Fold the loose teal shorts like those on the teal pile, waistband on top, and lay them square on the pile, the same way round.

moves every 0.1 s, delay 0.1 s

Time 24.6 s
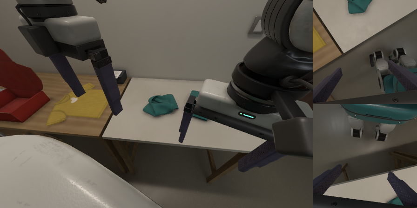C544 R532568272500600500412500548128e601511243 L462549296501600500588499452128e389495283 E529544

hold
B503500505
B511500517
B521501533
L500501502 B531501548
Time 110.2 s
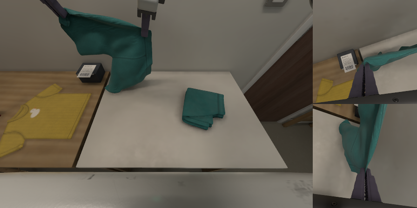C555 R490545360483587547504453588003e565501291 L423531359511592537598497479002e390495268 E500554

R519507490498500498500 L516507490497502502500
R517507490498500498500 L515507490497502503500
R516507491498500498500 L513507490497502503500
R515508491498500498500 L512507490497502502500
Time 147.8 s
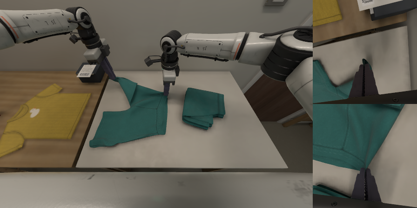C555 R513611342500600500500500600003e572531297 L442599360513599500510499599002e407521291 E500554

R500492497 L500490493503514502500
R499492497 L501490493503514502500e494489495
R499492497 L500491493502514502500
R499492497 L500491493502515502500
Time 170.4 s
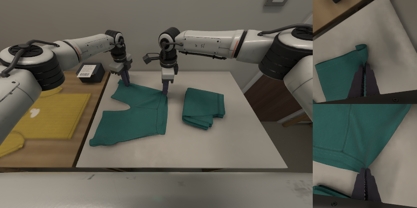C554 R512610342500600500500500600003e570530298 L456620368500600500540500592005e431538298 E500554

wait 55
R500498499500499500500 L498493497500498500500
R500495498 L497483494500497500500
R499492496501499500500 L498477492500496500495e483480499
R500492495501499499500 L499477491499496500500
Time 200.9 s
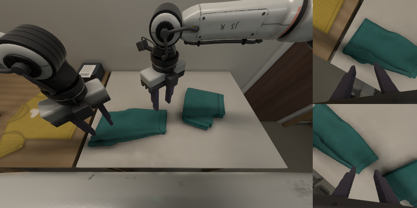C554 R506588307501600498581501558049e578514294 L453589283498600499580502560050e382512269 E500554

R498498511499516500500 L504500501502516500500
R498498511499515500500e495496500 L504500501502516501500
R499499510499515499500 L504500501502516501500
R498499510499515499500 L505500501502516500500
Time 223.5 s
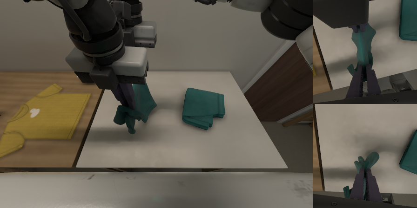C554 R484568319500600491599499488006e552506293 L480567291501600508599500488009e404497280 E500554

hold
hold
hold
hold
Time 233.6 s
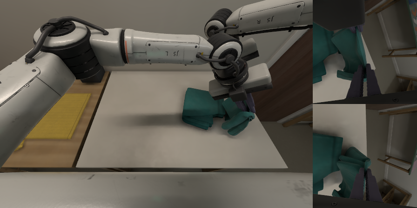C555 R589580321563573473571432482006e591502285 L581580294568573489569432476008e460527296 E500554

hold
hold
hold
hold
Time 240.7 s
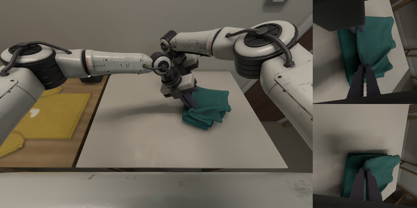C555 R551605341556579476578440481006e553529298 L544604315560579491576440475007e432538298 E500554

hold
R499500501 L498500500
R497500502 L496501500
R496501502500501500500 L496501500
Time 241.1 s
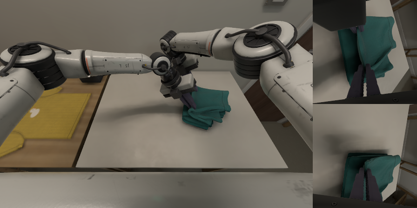C554 R551605342556580476578440481006e553529298 L543605315560580491576440475007e432538298 E500554

R496501501 L496502500
R496501501 L496502500
R496501501 L495501500
R496501501 L495501500
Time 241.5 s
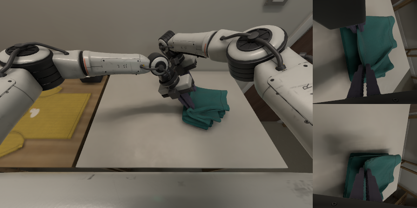C554 R549605342555579475577440480006e550531298 L541605315560580491576440475007e431538298 E500554

R496501501 L496501500
R497500501501500500500
R499500501
L499501500
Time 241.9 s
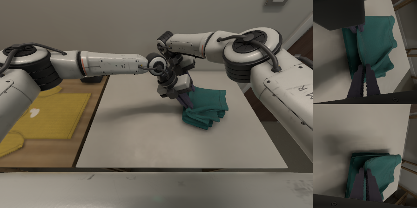C554 R548605342556579475577440480006e549531297 L540605315560579491576440475007e429539298 E500554

hold
L499501500500501500500
R500500501500501500500 L498501500500502500500
R500500500500502500500 L497501500500503501500
R499501500500503500500 L497501500500503501500
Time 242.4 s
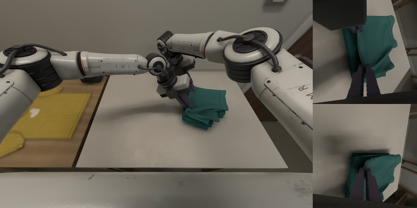C554 R548605342555579475577440479006e548532297 L540605316560579491575440474007e429539298 E500554

R499501500500503500500 L497501499500503500500
R499501500500503500500 L496501500499503500500
L496501500499503501500
R500500500500501500500 L498501499500502501500
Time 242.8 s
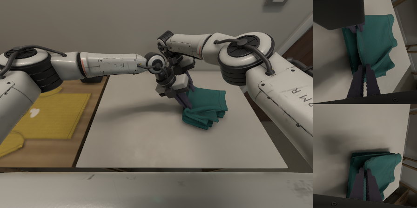C554 R548606342554579473576440476006e547534297 L539606316560579488574440471007e429540298 E500554

R500500500 L499501499
hold
hold
R500500500500500500512 L499501500500500500511
hold
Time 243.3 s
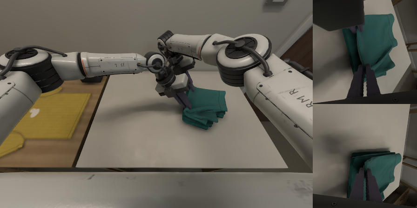C554 R548606342554579472576440476006e546534297 L538606316559580487574440470007e429540298 E500554

hold
hold
hold
L500500500
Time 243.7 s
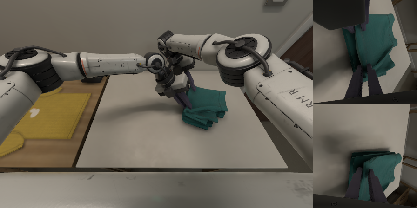C554 R548606342554579472576440476018e546534297 L538606316559579487574440470018e429540298 E500554

hold
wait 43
R500500501500500500510 L500500500500500500510
hold
hold
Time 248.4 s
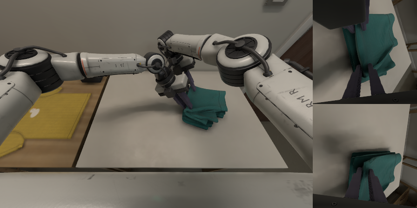C554 R548606342554579472576440476018e546534297 L538606316559580487574440470018e429540298 E500554

hold
hold
hold
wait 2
R497496500501501503500 L497495501
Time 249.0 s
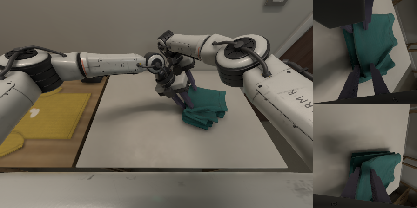C554 R548606342554579472576440476028e546534297 L538606316559580487574440470028e429540298 E500554

R493492501503501506500 L494490502
R492488502503500508500 L492488503
R492488502503500508500 L493488502
R492488502503501509500 L493488503
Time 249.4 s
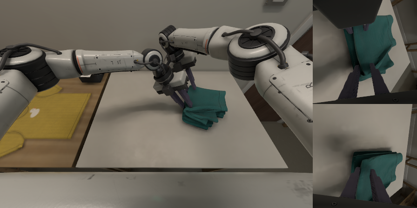C554 R545603343548584474580446474028e551529298 L536603316559580487574440470028e427539298 E500554

R493488502503501509500 L492488503
R495488501503501509500 L494488501500500501500
R496488501503500508500 L496488500500500502500
R498487501502500507500 L498488500500500503500
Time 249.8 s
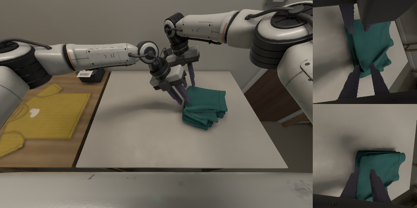C554 R542597343536591478586458470028e560521297 L533597317559580487574440470028e424536297 E500554

R498487501502500507500 L498488499501500503500
R498488500502501507500 L498487498502500503500
R498487500502501507500 L498487498501500503500
R498487501502500507500 L498487498501500503500
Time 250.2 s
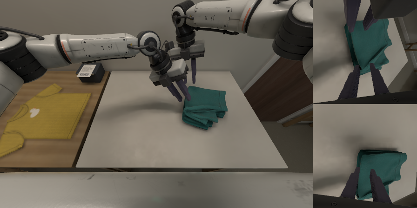C555 R541592344527595481590469469028e567516296 L532592317555583489577444469028e424531297 E500554

R499487500502500507500 L498486498501500504500
R499487500502500507500 L498486497501500504500
R500487500503501506500 L498487497501500503500
R500492500502501504500 L499492498
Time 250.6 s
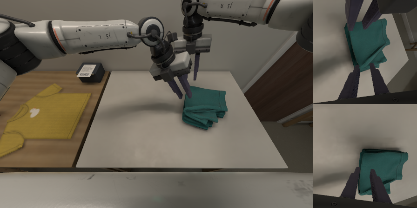C554 R541586344516597485592480468028e574513294 L531586316551586490580449469028e426526297 E500554

L499497499500500501500
L500500500
hold
hold
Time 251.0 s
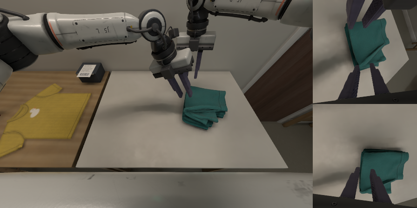C555 R541584344513598487593484467028e577511293 L531584315549586491581450468028e426524297 E500554

hold
hold
Le499513501
Le500526502
Re500499500 Le501530501
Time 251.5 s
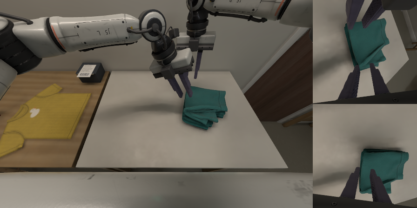C554 R541584344513598486593483467028e577511293 L531584315549586490581450468028e426529298 E500554

Le502529500
L501501501e506526500
R504503500499499501500 L505504503501499504500e514514501
R509508500499499503500 L511507505503498508500
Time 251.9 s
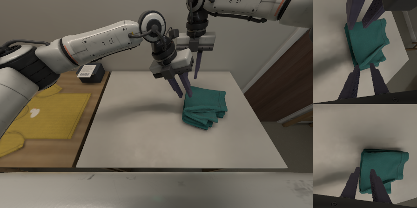C554 R541584344513598486593483467028e577511293 L531584316549587491581451468028e427538298 E500554

R511511500499499504500 L515509505504498510500
R511511499498499505500 L514510505504498511500
R509512499498499504500 L511510505504498511500
R509512500499499504500 L510511505504498510500
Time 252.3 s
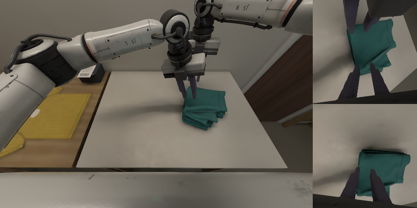C554 R546590343506598484594489469028e583515293 L537589318533594497589468469028e443535299 E500554

R507512499499498504500 L509512504504498510500
R507513499499498504500 L508512504504498510500
R505513499499499504500 L506511503503498510500
R505513499498499504500 L505512503503498510500
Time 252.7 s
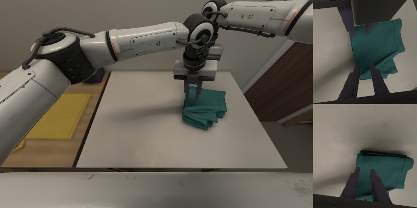C554 R549595343501599483596494471028e587518292 L540594319520598502593481470028e453533298 E500554

R504513499498499504500 L504513502503498509500
R503514500499499503500 L503513501503499508500
R502515500499500502500 L502514501502499506500
R502515500 L502515501502500504500
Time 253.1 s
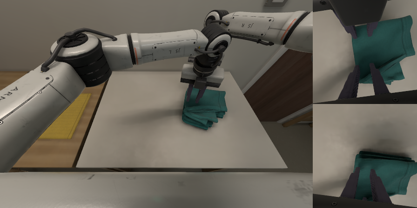C554 R550601343497598480596498473028e589522292 L542599320507600507596495471028e464532295 E500554

R502516499500500501500 L501516501501500503500
R501515499500500502500 L501516500501500502500
R501510500 L500510500e502509499
L500504500
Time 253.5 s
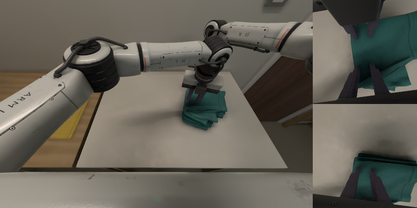C554 R551607343494598480596500472028e590526292 L542606321503600508596500472028e468534293 E500554

hold
hold
L500500497
L498500493500500501500
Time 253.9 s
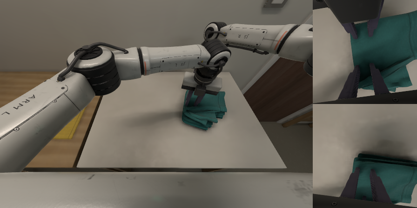C554 R551608343494598480596500472028e590526292 L542607321503600509596499472028e468537293 E500554

L498500491
L498501491
L498501492
L497501492
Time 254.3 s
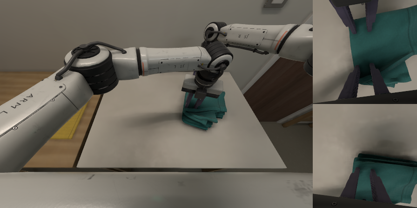C554 R551608343494598480596500472028e590526292 L541607317502600509596500472028e467537294 E500554

L498500491
L498501490
L498501490
L497502491
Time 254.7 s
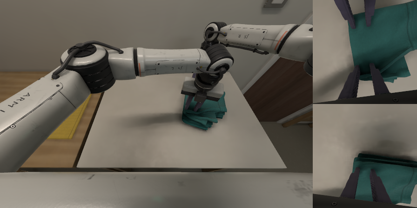C554 R551608343494598480596500472028e590526292 L540607313502600509596500472028e464536295 E500554

L497501491
L498501491
L498501491
L497501491
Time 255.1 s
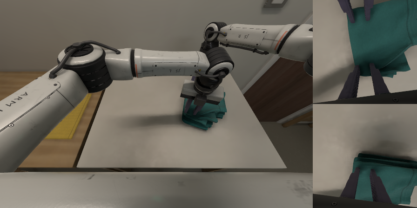C554 R551608343494598480596500472028e590526292 L539607310502600509596500472028e463536295 E500554

L497501491
L498501492
L498502492
L498502492
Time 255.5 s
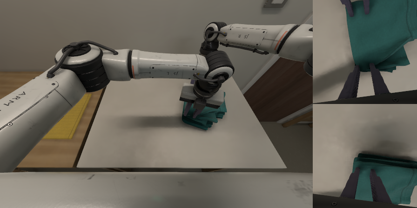C554 R551608343494598480596500472028e590526292 L538608305502600509596500472028e461537296 E500554

L498501492
L498501492
hold
L499501499
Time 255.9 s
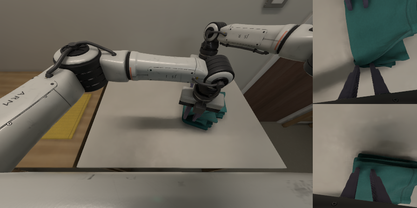C554 R551608343494598480596500472028e590526292 L537608302502600509596500471028e461537296 E500554

hold
hold
R500491500 L499490497499499500500
R500480500500500499507 L498479494499499500507
R500475500 L497474493500500499500
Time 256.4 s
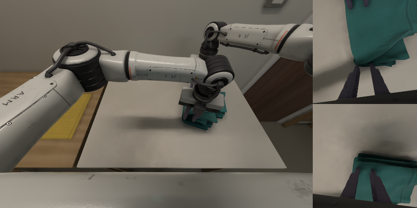C555 R551605343494598480596500472028e590524292 L537605301502600508596500472028e460535296 E500554

R501475500501501499521 L495475495500500498521
R503476500 L492476497499500497500
R505476499501500499513 L489476499498500496513
R506477498 L486477501498500496500
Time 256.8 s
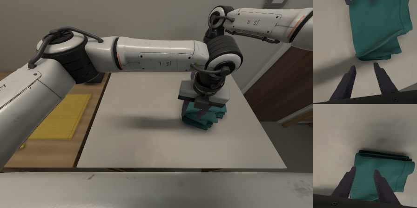C554 R551596343495598481596499471049e591520291 L535596300505600508596497472049e456531297 E500554

R506478497501500500512 L483478502499500496512
R507481497502500500500 L483481503499500496500
R507482497502500499511 L483484503499501496511
R507484497501500499500 L482486503499501496500
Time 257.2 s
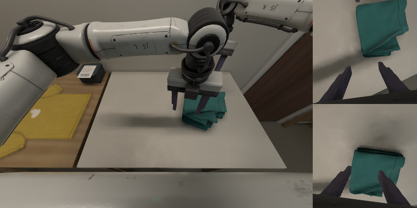C554 R554586342496599483596500472074e595516288 L528586300512599506596490473074e445528299 E500554

R508484497501500499511 L481486503498500497511
R508485496502500500500 L481487504498500497500
R509486495502500500510 L480488505499500497510
R509487495502500499500 L478489505499500497500
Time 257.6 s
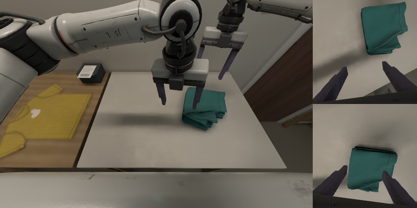C555 R557579340497599486596499472096e598512285 L520580302518598504595484472096e434527298 E500554

R509487495502500499511 L477489506499500497511
R509488493 L476491506499500496500
R511489493502500500511 L476492507499500496511
R511490493502500499500 L474493508498500497500
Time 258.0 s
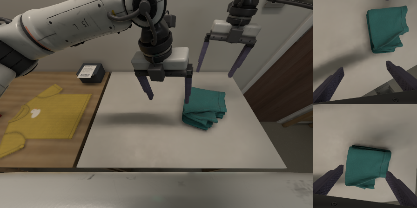C554 R561574338497599489596499472117e602509281 L510575304523597503594478472117e421528297 E500554

R510492493502500499500 L475495507498500497500
R506496495 L484498505
hold
R501500500
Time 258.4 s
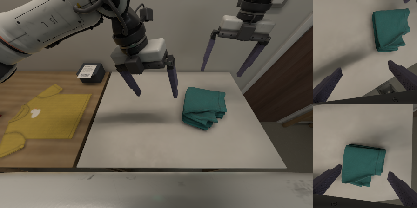C554 R565570335498600492596499472128e607508277 L500573307528596501592473473128e411530293 E500554

hold
hold
hold
hold
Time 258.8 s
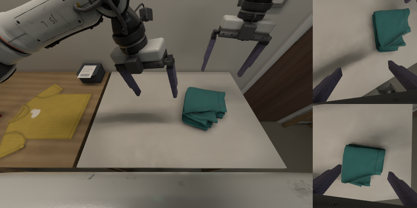C554 R565570335498600492596499472128e607508277 L500573307527596501593474473128e411530293 E500554

hold
hold
hold
hold
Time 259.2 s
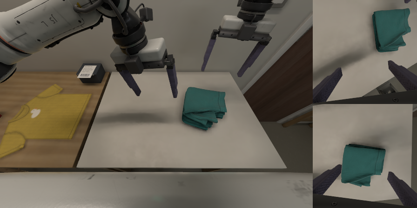C554 R565570335498600492596499472128e607508277 L500573307527596501593474473128e411530293 E500554

hold
hold
hold
hold
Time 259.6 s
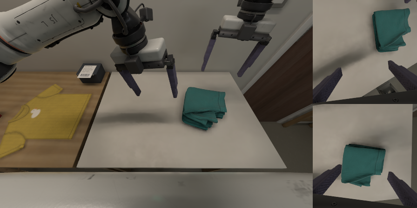C554 R565570335498600492596499472128e607508277 L500573307527596501593474473128e411530293 E500554

done
